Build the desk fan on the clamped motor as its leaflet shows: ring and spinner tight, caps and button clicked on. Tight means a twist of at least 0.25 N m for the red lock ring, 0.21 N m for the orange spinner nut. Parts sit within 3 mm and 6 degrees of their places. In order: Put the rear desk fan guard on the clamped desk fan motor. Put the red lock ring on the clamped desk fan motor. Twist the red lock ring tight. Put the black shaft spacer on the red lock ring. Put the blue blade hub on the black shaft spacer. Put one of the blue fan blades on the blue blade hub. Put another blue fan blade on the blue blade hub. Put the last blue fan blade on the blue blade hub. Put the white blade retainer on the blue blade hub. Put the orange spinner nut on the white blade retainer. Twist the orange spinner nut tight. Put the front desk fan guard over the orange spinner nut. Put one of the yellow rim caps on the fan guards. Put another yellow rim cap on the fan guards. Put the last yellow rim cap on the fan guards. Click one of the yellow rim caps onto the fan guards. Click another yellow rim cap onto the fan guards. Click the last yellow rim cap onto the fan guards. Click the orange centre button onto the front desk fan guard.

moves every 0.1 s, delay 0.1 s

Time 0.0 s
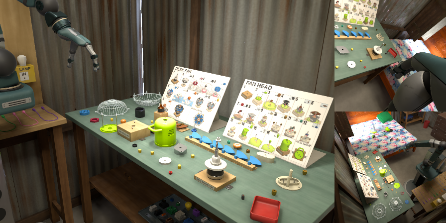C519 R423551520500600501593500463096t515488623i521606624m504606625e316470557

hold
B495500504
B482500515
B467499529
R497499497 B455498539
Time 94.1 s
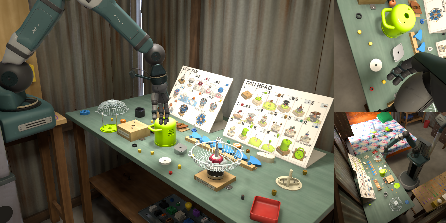C519 R489600516495585448541549577063t515507624i521586626m504586625e419483505

R473516556510512490500
R471518553512512491500
R468522550513512492500
R466525547515512493500
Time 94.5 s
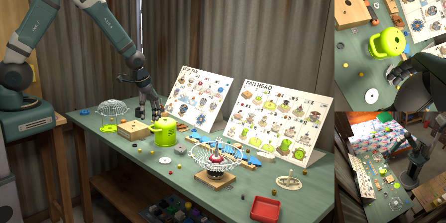C519 R478608539499593464560530574063t515507624i521586626m504586625e414481512

R465529544516512494500
R465532539517511496500
R468534533516511497500
R473534526515510498500
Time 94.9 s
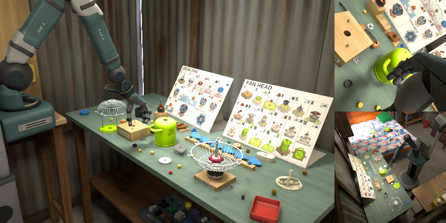C519 R464622556501599486574508567063t515507624i521586626m504586625e416486522

R480529517512508499500
R486523510509506500500
R492514506506504500500
R496507503503502500500
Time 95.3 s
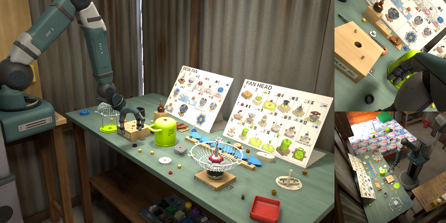C519 R458632561502600500580499560063t515507624i521586626m504586625e421493530

R499503501
hold
hold
hold
R501503500t500513500i500489500m500488500
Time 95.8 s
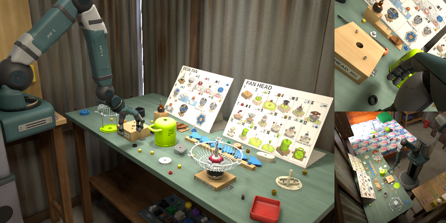C519 R458632562502600501581498559063t515507624i521586626m504586625e422494530

R502508501
R505517501500501500500t500512500i500489500m500488500
R508524501t501503500i500497500m500499500
R507526501t501514497i500490498m500496499
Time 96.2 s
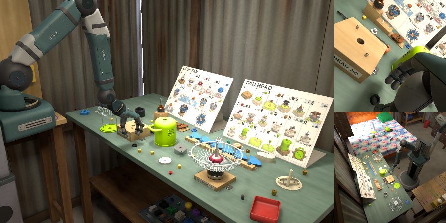C519 R460639562501600501581498559038t515520624i521574626m504574625e427500533

R505525501t500501499i500496499m500499500
R503519501t501512498i500490498m500494499
R501513500t500495502i500502501m500501501
R500507499t500496501i500503501m500500501
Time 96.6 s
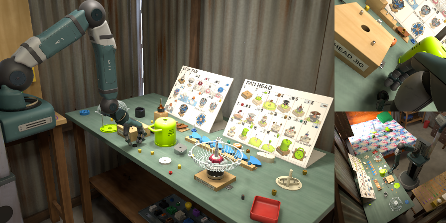C519 R461648562502600501581498559025t516529623i521566624m504570625e431508536

R499504499i500505501
R500501500
hold
R500501500
Rt500497501
Rt500503501i500495500m500494500
hold
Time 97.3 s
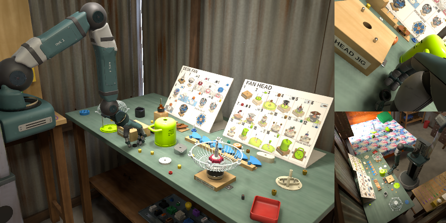C519 R461649562502600501581498558032t515524624i521571625m504571626e432509537

Rt500504500i500495500m500494499
R500501500t500506500i500495500m500494500
Ri500495500m500494500
Rt500506500i500495500m500495500
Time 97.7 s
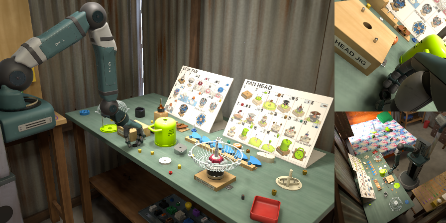C519 R461649562501600501581499559022t515527625i521564625m504563626e432509537

Rt500507500i500495500m500494500
Rt500507500i500495500m500494500
Rt500502499i500494500m500500499
Rt500507498i500498499m500498499
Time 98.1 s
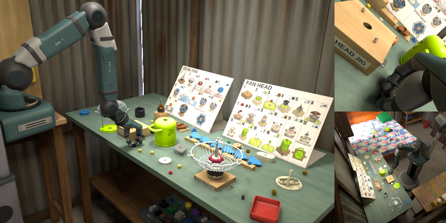C519 R461648562501600501581499559015t515529626i521559626m504559627e432509537

Rt501511497i500497498m500497498
Rt501516496i499495497m500495498
Ri499494498
Rm501495498
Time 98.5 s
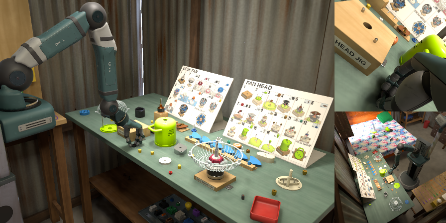C519 R461649562501600501581498559013t515530625i521558625m504559626e432509537

hold
hold
R501499500
R501495500
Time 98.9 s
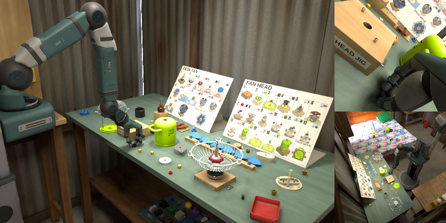C519 R461648562501600501581498559013t515530625i521558625m504559626e432509536

R500485500501501500500t500512497i500495498
R500473499t500510497m500495498
R502459497
R503450495500501500500i500496499
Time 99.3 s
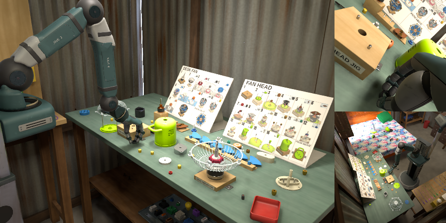C519 R461640562502600501582498558013t515530625i521558625m504559626e426498532

R506446491500503500500
R510445485500505500500t501512497i499495499
R517452476500507500500t501513497i499494498m500494498
R524460468499510500500i499493498
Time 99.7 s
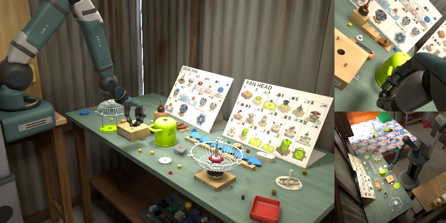C519 R465616557502600502585497553013t515531625i521559626m504559626e412482518

R532470462499512501500
R537479458499513500500m501494497
R543487458500513500500
R548492459500513500500
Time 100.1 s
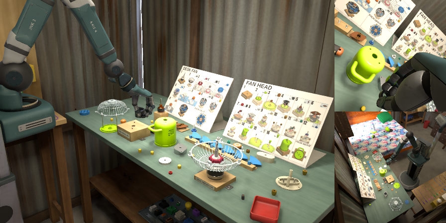C519 R478604541502600501593498537013t515531625i521558626m504559626e409478508

R550496460499512500500
R552498461499511499500
R553500462500510499500
R553501463500509499500
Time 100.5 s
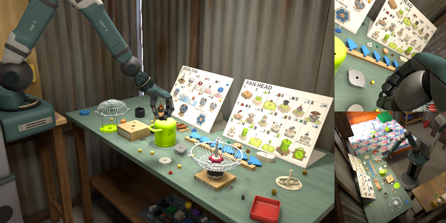C519 R499602525502600501598498520013t515531625i521558626m504559626e419482503

R552501463499508500500
R552501463500508500500
R551502462500508499500
R548503462500507499500
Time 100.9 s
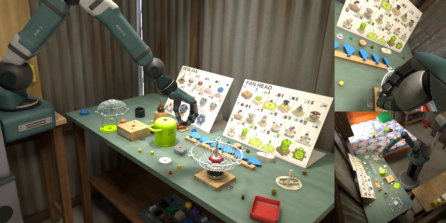C519 R521602510501600500600499508013t515531625i521558626m504559626e430491498

R544504464500506499500
R538505467500506499500
R528507474500504499500
R519509482500503499500
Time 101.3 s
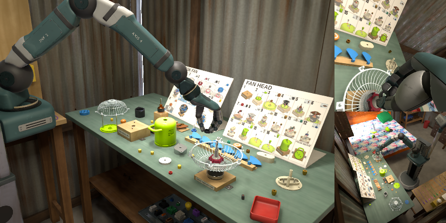C519 R539604496501600500600499498013t515531625i521558626m504559626e439500493

R511507489t500511497i500495498m500495498
R505504495t500510497i500496498
R502502498
hold
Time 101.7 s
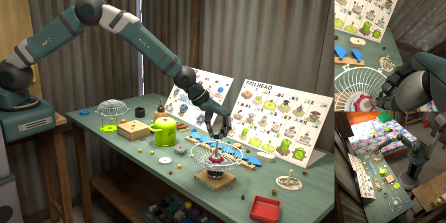C519 R543606492502600500600498496013t515531625i521558625m504559626e441503492

hold
hold
R500502500
R500504500
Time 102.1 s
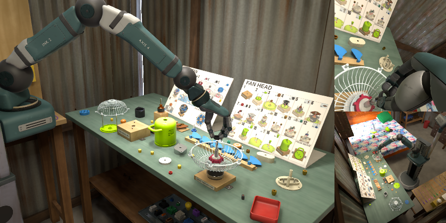C519 R543607492502600500600498496013t515531625i521559625m504559626e442503492

R501510500
R501517500
R501521500
R500522500
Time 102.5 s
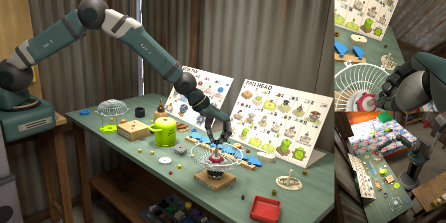C519 R544613492502600500600498496013t515531625i521559625m504559626e444507492

R500521500
R500519500
R500515500
R499513500
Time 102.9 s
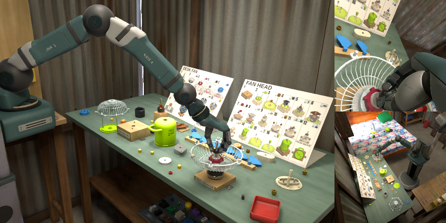C519 R544622492502600500600498496013t515531625i521559625m504559626e447512492

R500509500
R500505500
hold
hold
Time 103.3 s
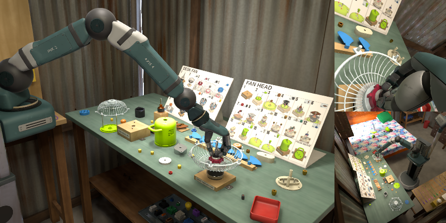C519 R544624492502600500600498496013t515531625i521559625m504559626e448513492

Rt499507498i500497499m500496498
Rt500502500i500499500m500499500
Rt500499500i500501500m500501500
Rt500497500i500503500m500503500
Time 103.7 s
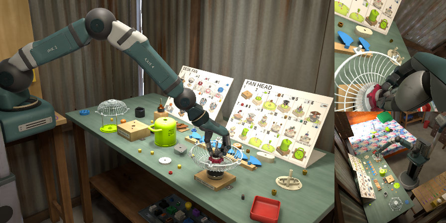C519 R544624492502600500600498496015t515529625i521559625m504560626e448513492

Rt500495500i500505500m500505500
Rt500490499i500511500m500512499
Rt500494499
Rt500497499m500506499
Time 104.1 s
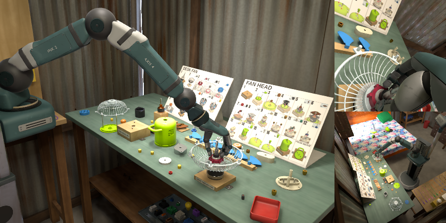C519 R544624492502600500600498496033t515521624i521569625m504570625e448513492

Rt500501500m500501500
hold
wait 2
R500498500t500488500i500512500m500512500
R500493500t500482500i500518500m500518500
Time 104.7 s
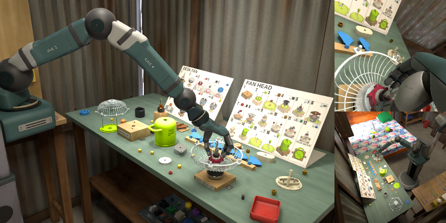C519 R544624492502600500600498496038t515520625i521573625m504574625e448513492

R500484500
R499476501
R498471503500499500500
R496470508
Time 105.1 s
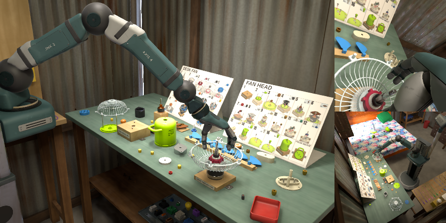C519 R543614492502600500600498497069t515505624i522589625m504589625e444507492

R490474521500496500500
R482480534500494501500
R475485545500492501500
R469490551500491500500
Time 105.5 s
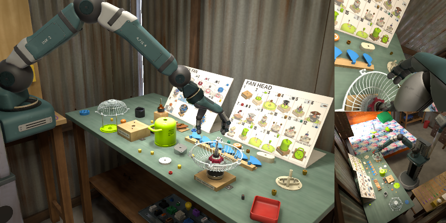C519 R536605506502600500600498505070t515504624i522589625m504589625e437498497

R466493553500490500500
R464494554500490501500
R462495553500489501500
R460496552500489501500
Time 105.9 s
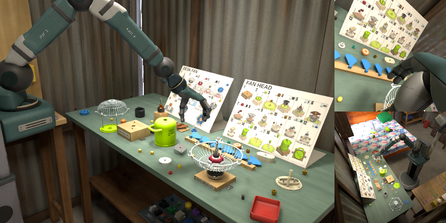C519 R521602528502600500598498521070t515504624i522589625m504589625e429490506

R458496552500489501500
R457497551500489501500
R456498550500488501500
R455499549500488501500
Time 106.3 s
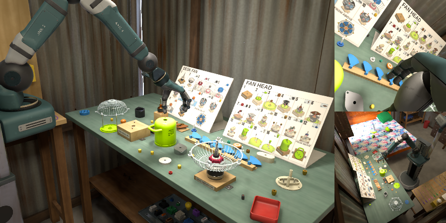C519 R503601549502600500593498537070t515504624i522589625m504589625e420485513

R454500549501488501500
R454501548501488500500
R453502548500487501500
R453503548500486501500
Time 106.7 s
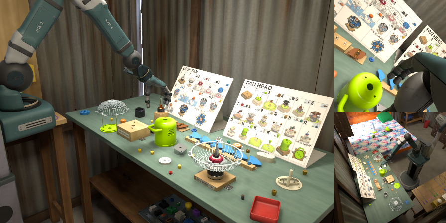C519 R483601569502600500584499554070t515504624i522589625m504589625e412482519

R453505548500486501500
R453506548500486501500
R453507549501486501500
R453508550501486500500
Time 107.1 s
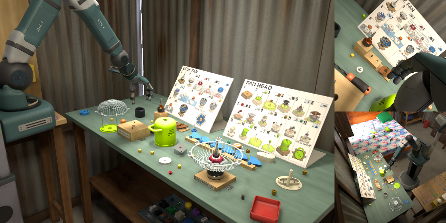C519 R464603589501600500571499571070t515504624i522589625m504589625e406482527

R454509549501487500500
R454509549500487501500
R454510549500487501500
R454511549500487500500
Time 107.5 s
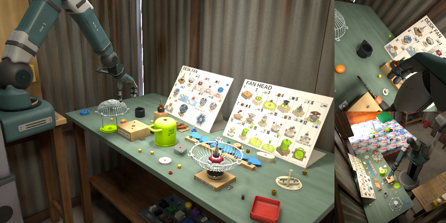C519 R445607609501600500555500583070t515504624i522589625m504589625e402486537

R453511549501487500500
R453511548501488501500
R452512546500488501500
R452513544500489500500
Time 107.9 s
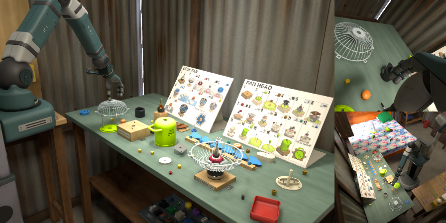C519 R426612629500600500539500592070t515504624i522589625m504589625e396492549

R450514544501489500500
R449515542501489500500
R449516540500490500500
R448516539500490501500
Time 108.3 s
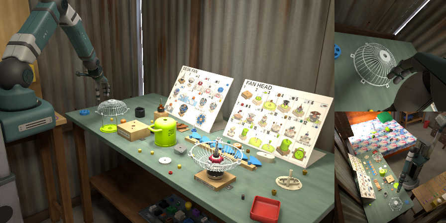C519 R406618647500600500523500597070t515504624i522589625m504589625e388501560

R448518536501490500500
R449519533501491500500
R454519528501492500500
R462519522501494500500
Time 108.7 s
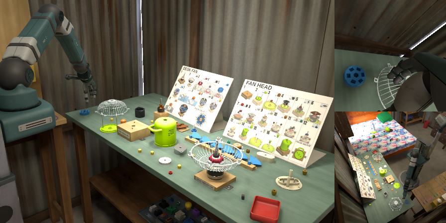C519 R385626661500600500509500600070t515504624i522589625m504589625e380512569

R471517516500496500500
R480513511500497500500
R488508506501498500500
R494505502
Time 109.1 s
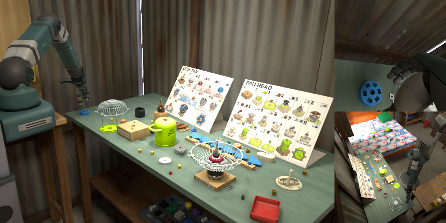C519 R376632666500600499504501600070t515504624i522589625m504589625e376519572

hold
hold
hold
R500503502
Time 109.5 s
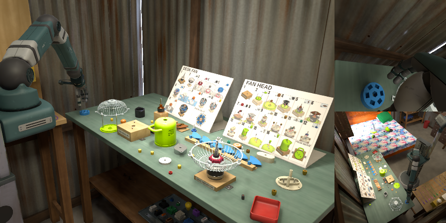C519 R375633666500600500504500600070t515504624i522589625m504589625e376520573

R500507504
R500515508
R500522510
R500526509
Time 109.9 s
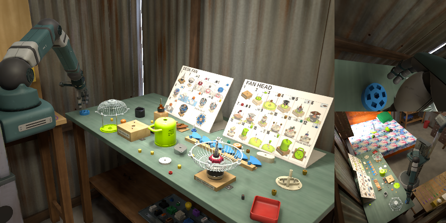C519 R375639669500600500504500600070t515504624i522589625m504589625e376527575

R500524507
R500519504
R500513501
R500507500
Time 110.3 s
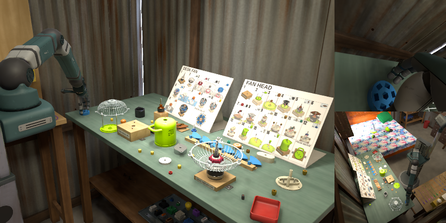C519 R375647671500600500504500600070t515504624i522589625m504589625e376535578

R500503500
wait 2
R500500500
hold
Rt500505500i500494500m500495500
hold
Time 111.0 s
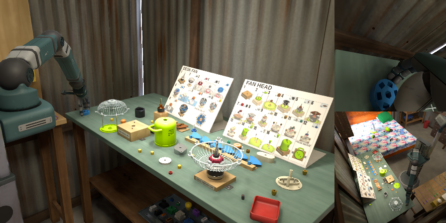C519 R375648672500600500504500600069t515504624i522589625m504589625e376536578

Rt500505500i500494500m500495500
Rt500505500i500495500m500495500
Rt500504500i500495500m500495500
Rt500504500i500495500m500495500
